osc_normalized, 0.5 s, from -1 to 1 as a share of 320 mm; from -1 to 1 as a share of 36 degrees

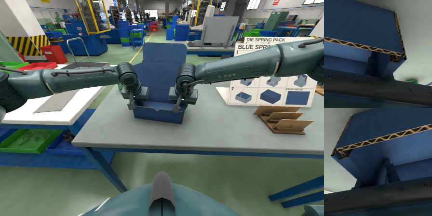R 520 -90 27, 39 -6 -92, 18 98 1, 31. L 550 108 20, 38 -6 -92, 18 98 1, 9. Base. Head 0 40. Camera 112 0 363, 76 0 -65, 0 -100 0

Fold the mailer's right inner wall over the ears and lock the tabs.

[-0.002, -0.027, 0.001, -0.008, -0.037, -0.008, 1.00, 0.000, 0.000, 0.000, 0.000, 0.000, 0.000, 1.00, 0.000, 0.000, 0.000, 0.000, 0.000]
